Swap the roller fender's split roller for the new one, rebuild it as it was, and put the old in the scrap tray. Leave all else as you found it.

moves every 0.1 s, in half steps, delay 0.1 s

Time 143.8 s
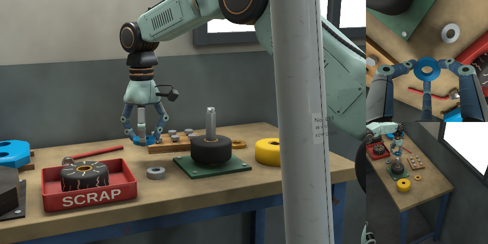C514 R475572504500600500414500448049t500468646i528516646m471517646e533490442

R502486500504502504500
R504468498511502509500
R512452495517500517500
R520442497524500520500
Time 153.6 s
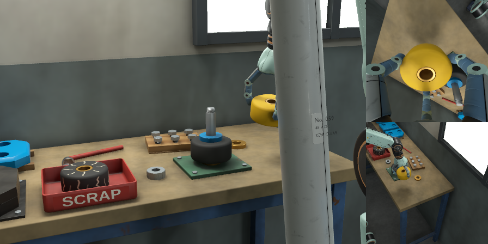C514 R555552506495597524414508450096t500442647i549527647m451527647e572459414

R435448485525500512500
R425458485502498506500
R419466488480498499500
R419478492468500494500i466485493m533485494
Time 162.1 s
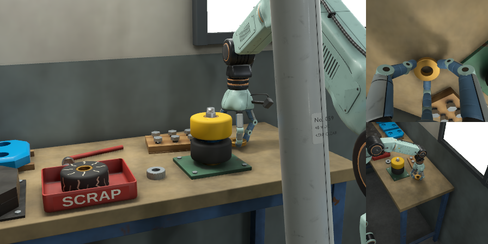C514 R538584538499600500414500448048t500468646i527516646m472516646e559493459

R500438500
R500452500
R500472500
hold
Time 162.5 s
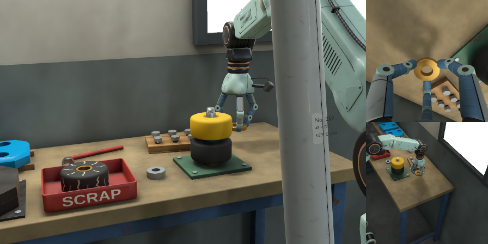C514 R538573538499600500414500448048t500468646i527516646m472516646e560490456

hold
hold
R500484498506500502500
R500466496512500503500
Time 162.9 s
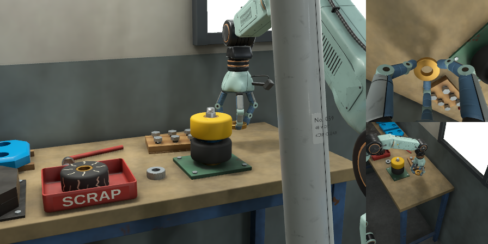C514 R538572538499600500414500448048t500468646i527516646m472516646e560490456

R497448490523500506500
R493440482531502510500
R488436471535502512500
R483440459537500511500
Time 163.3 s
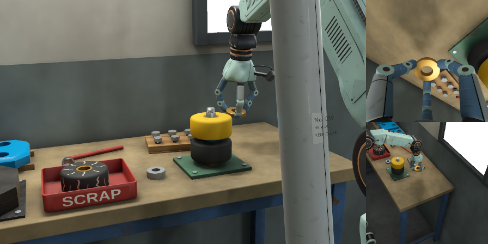C514 R537561536494598520414505450048t500468646i527516646m472516646e562478445

R476446448533500514500
R469450436527500512500
R465460428502498506500
R461470429478498498500
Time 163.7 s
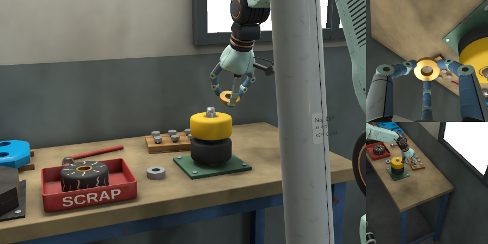C514 R531550524486590540413509451048t500468646i528516646m473516646e567464424

R461480435465500490500i469484483m530481483
R462488439463498487500
R464492440463498485500
R466496442465500484500
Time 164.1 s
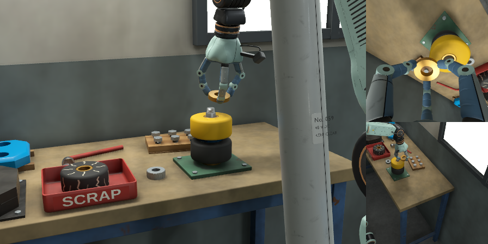C514 R522546509492598518414502449048t500468646i527516646m472516646e565463422

R471504454471500488500
R480508469481500491500
R491506485
hold
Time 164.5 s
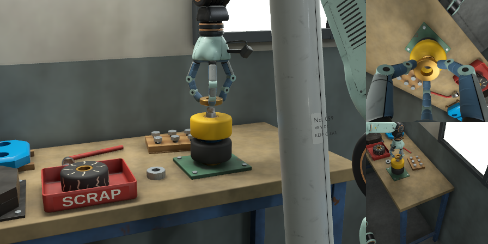C514 R517547500500600501414501449048t500468646i527516646m472516646e560466426

R500500498498500500500
R500500500i470482483
R500502502
R500508500
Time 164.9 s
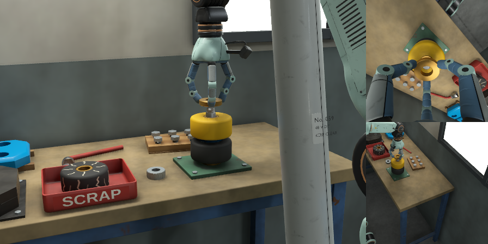C514 R517547500500600500414500449048t500468646i527516646m472516646e560466426

R502518498
R500524500
R500526500
R500524500
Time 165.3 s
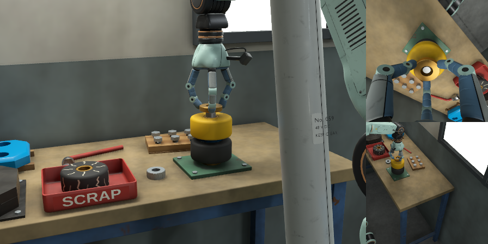C514 R517552500500600500414500449048t500468646i527516646m472516646e560467427

R500520500
hold
R500502500
hold
hold
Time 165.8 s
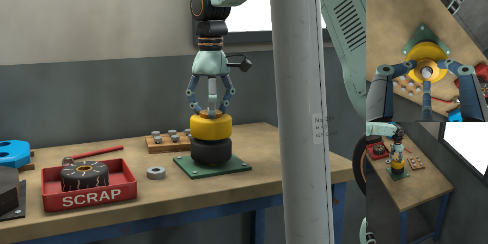C514 R517555500500600500414500449047t500468646i527516646m472516646e559467428

Rt500513496i484491494m517490494
R500498500t500501500i499500500m501500500
R500486500t500498500i502501500m498501500
R498470500t500496500i503502500m497502500
R492456495504500502500t500492500i507504500m494504500
R479456487508500505500t500496500i504502500m497502500
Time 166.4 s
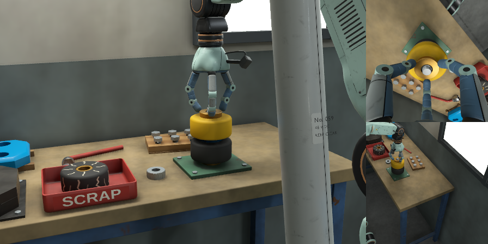C514 R517552500500600500414500449053t500465646i529517646m470517646e559467427

R462472477517500513500
R448490468525500518500t500499500
R441500462528500522500t500505500i493496499m507496499
R439506462528500524500t500502501i499499501m501499501
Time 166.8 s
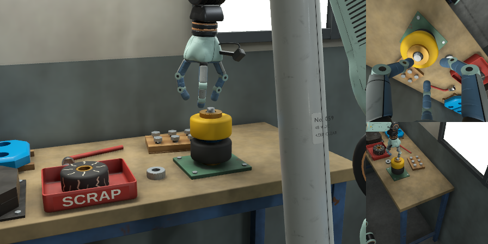C514 R509546496492599513414499449062t500461646i533519646m466519646e563462419

R437516464526500526500t500508499i491494498m510494498
R435528463520498525500t500499501i502501501m498501501
R437544466501498508500t500498500
R442556472483500491500m495503501
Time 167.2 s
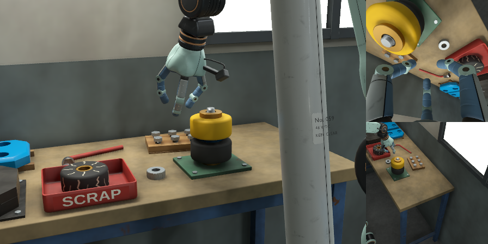C514 R494549488475592531415494448048t500466646i527516645m473515646e566459411

R453564481475500482500
R469566488472498478500
R481566493472498476500
R488564497474500476500
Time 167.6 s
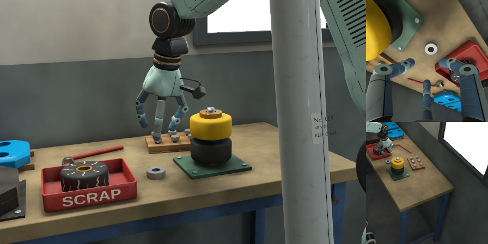C514 R484562483485598515415495448058t500463646i532518647m468518647e553466421

R492552499481500481500
R496538500489500489500
R500518500496500494500
hold
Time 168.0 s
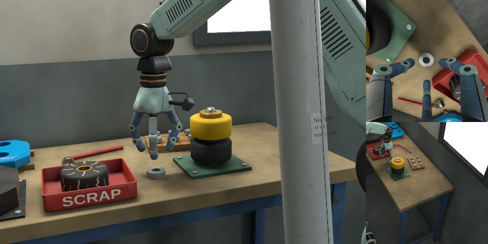C514 R483574482499600501414500449058t500463646i532518647m468518647e543475430

hold
R500512500
R500526502
R500542502
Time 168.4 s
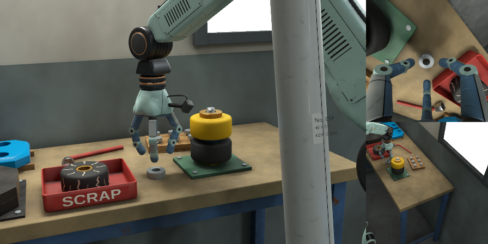C514 R483575482500600500414500449058t500463646i532518647m468518647e542475430

R500550502
R500544500
R500528500
R500514500
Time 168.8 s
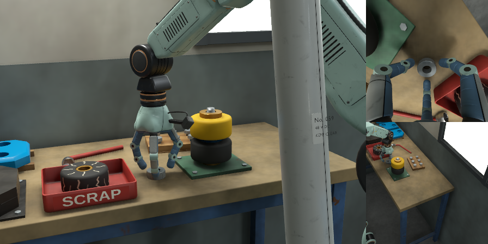C514 R483585483500600500414500449058t500463646i532518647m468518647e539478433

hold
hold
Rt500506500i495497500m505497500
Rt500512500i489494500m511494500
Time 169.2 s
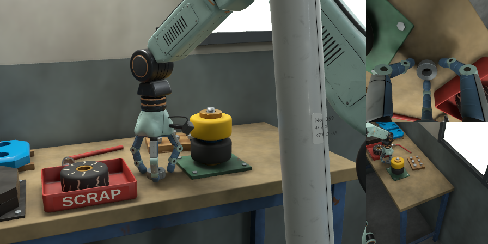C514 R483587483500600500414500449057t500463646i532518647m468518647e539479433

Rt500512500i489494500m511494500
Rt500503499i495497498m505498498
Rt500509496i486492493m514492493
Rt500520491i475486485m526485485
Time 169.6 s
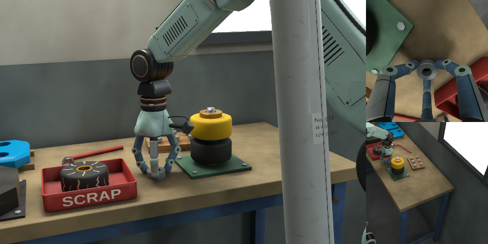C514 R483587483500600500414500449040t500472646i524514647m475514647e539479433

R500498500t500523489i472485483m529484483
R500486500t500524488i470484481m531483481
R500472500
R500452500i470483482
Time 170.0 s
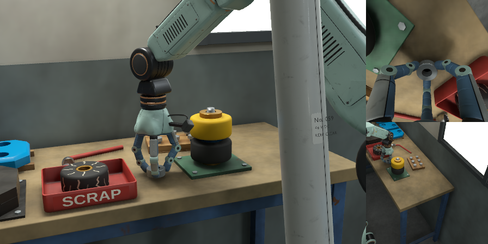C514 R483585483500600500414500449037t500474645i523513645m476514646e539479433

R500436500
R500444500
R500462500
R500482500
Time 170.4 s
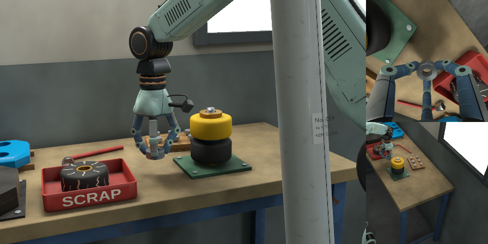C514 R483573483500600500414500449037t500474645i523513645m476514646e542475430

R500494500
hold
hold
R502486500504500504500
R502470500509500509500
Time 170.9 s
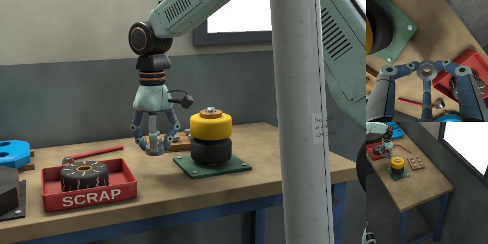C514 R483572483500600500414500449037t500474645i523513645m476514646e543475430

R508454499515500517500
R514444503522500521500
R523440506526500524500
R529442512526500524500
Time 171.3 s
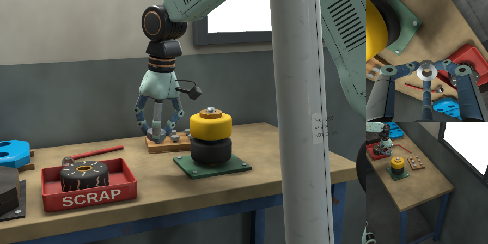C514 R485561484487598514415496448037t500474645i523513645m476514646e551467423

R541444517526502522500
R554448524523502516500
R562458532506500498500
R565468537489500483500
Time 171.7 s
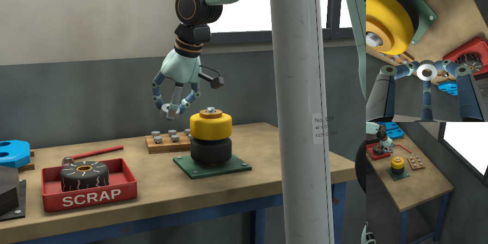C514 R495549488474591531415493448037t500474645i523513645m476514646e566460412

R559478538478500475500
R557486536472500474500
R557492534470500476500i470484482m531482481
R552498532472500478500
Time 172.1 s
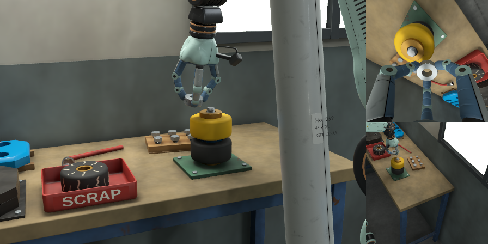C514 R508545496490598514414498448037t500474645i523513645m476514646e564461416

R542504525479500483500
R527510516485500489500
R515508507
hold
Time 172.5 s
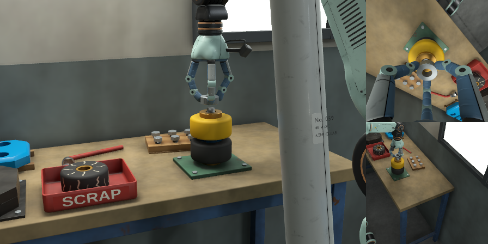C514 R517546500500600500414500448037t500474645i522513645m476513646e560466426

hold
hold
R502504500
R504510500
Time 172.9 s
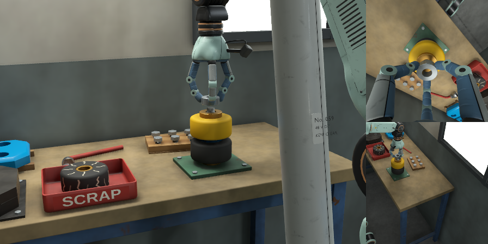C514 R517547500500600500414500448037t500474645i522513645m476513646e560466426

R502512500
R500510498500506500500
R500506498500528500500
R500502498500554500500
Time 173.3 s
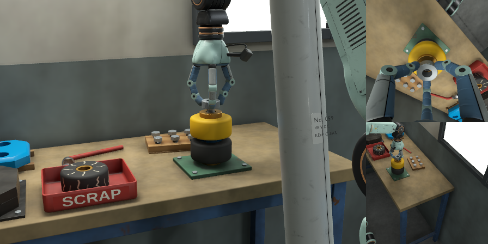C514 R517549500500600500412500452037t500475645i522513645m476514646e560466426

R500502498498578498500
R500502498498592498500
R500502498500600500500
R500502498500602500500
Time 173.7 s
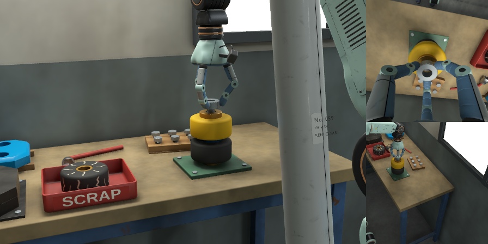C514 R517549500500600500401500511037t500475645i522513645m476514646e560466426

R500502498500600498500
R498502498500602498500
R498502498500602500500
R498502498498602500500
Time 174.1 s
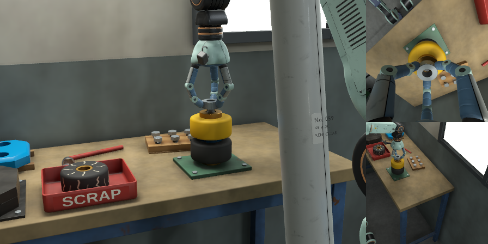C514 R517549500500600501436500577037t500475645i522513645m476514646e560466426

R498502500498602500500
R498502500500600498500
R500502500500602498500t500522490i470485482m532482480
R500502500500602500500
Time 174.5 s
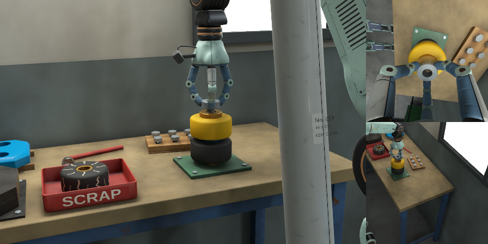C514 R517549500500600500507500600037t500475645i522513645m476514646e560467427

R500502500500602500500
R500502500500602500500
R500502502500602500500
R500500502500600498500
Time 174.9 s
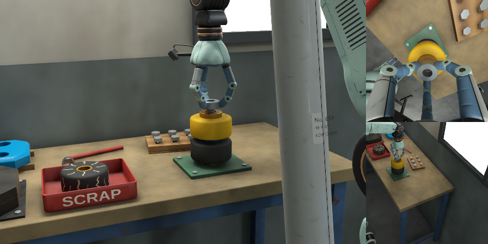C514 R516549500500600500574500567037t500475645i522513645m476514646e560467427

R500500500498602498500
R502498500500602500500
R502496500500602500500
R502496500500602498500
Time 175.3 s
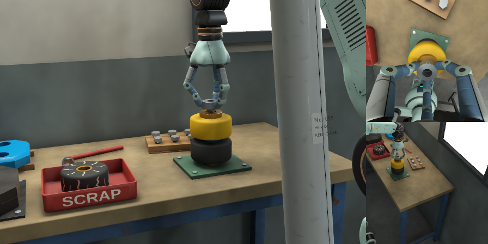C514 R517549500500600500600500497037t500475645i522513645m476514646e560467427

R502496500500600498500
R502494500500596500500
R502494500500560500500
hold
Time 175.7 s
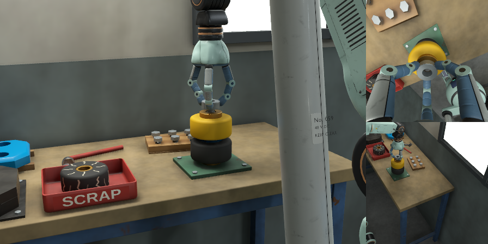C514 R517549500500600500574500433037t500475645i522513645m476514646e560467427

hold
hold
Rt500512495i483492493m518490492
Rt500499500i499500500m501500500
Rt500498500i502501500m498501500
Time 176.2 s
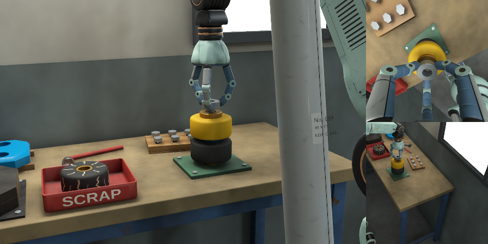C514 R517549500500600500572500431038t500474645i523513646m475514646e560467427

Rt500496500i503502500m497502500
Rt500494500i506503499m496503499
Rt500494501i506503500m496503500
R500502500m497502500
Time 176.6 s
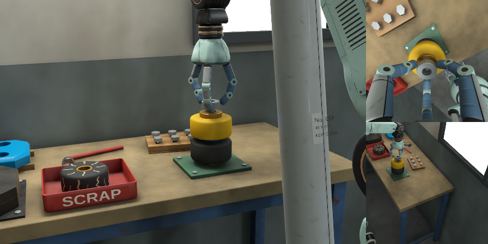C514 R517548500500600500572500431049t500468646i527516646m471517646e560467427

Ri502501501
R500502500500476500500t500499500
R500502498500434500500t500499500
R500500498500402502500
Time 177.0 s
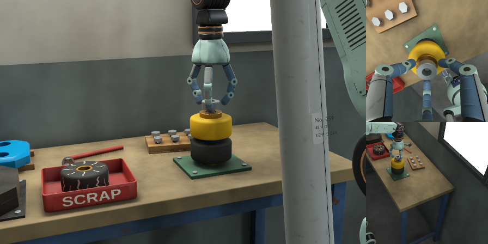C514 R517549500500600500581500441054t500465646i531517647m469518646e560467427

R500500500500392502500
R500500500500392502500
R500502498500392500500
R500502498500392500500
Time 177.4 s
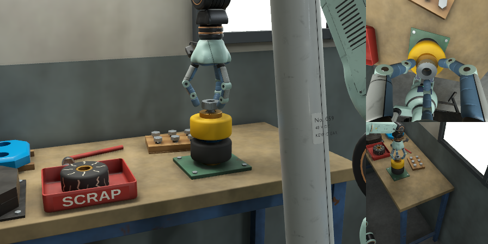C514 R517549500500600500599500517055t500465646i531517647m469518646e560467427

R500500500500392502500
R500500500500394502500
R500502500500394500500
R500502498500392500500
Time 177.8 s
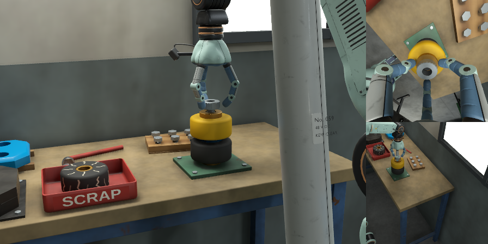C514 R517549500500600500556500583055t500465646i531517647m469518646e560466427

R500500500500392502500
R500498500500394502500
R500500500500392500500
R500500500500392500500
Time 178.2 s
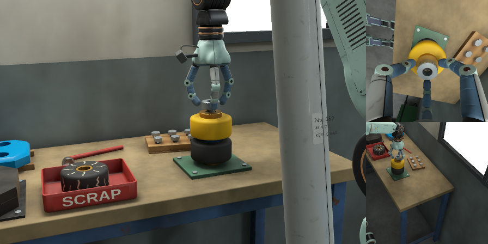C514 R517549500500600500478500598055t500465646i531517647m469518646e560466426

R500500500500392502500
R500500500500394502500
R500500500500394500500
R500500500500394500500
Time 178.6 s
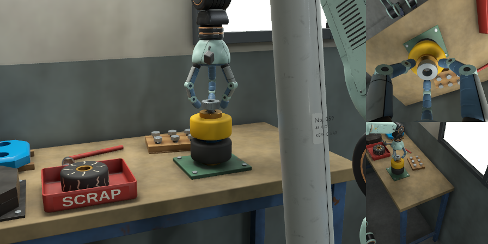C514 R517549500500600500414500551055t500465646i531517647m469518646e560466426

R500500500500392500500
R500500500500392500500
R500500500500392502500
R500500500500394502500
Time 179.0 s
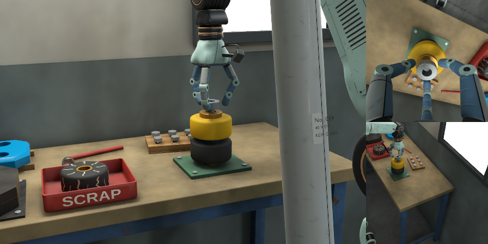C514 R517549500500600500404500473055t500465646i531517647m469518646e560467427

R500500500500392502500
R500500500500394500500
R500500500500392500500
R500500500500392502500t500511500i490494500m510494500
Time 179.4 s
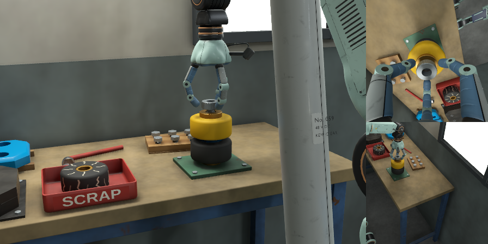C514 R517549500500600500454500411055t500465646i531517647m469518646e560467427

R500500500500394502500
R500500500502418502500t500504500i497498500m504498500
R500500498500460500500t500506497i492495496m508496496
R500500498500490500500t500516493i480488489m520489490
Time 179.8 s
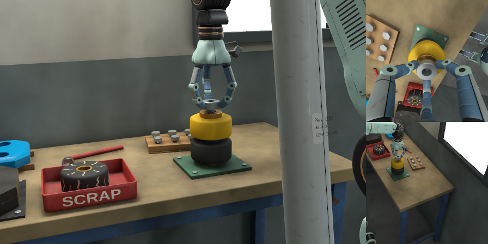C514 R517549500500600500519500402041t500471647i524514647m475514647e560467427

Rt500524489i472484483m528485484
Rt500525488i470483482m530484482
R500498500500500500500
R500498500500504500500i471484482
R500498498500526500500
